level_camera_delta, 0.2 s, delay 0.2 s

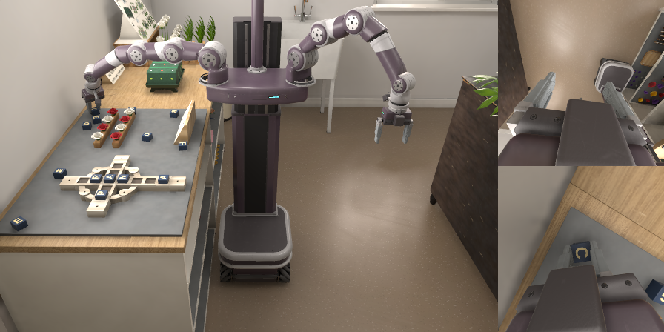R -768 888 1876, -25 92 31, 77 -1 64, 35. L 537 771 1363, 0 100 0, -100 0 1, 94. Base. Camera 932, 0 55 84, 100 0 0

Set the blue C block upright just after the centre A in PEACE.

R512456473500488495465 L500500500500500500500 B500500500
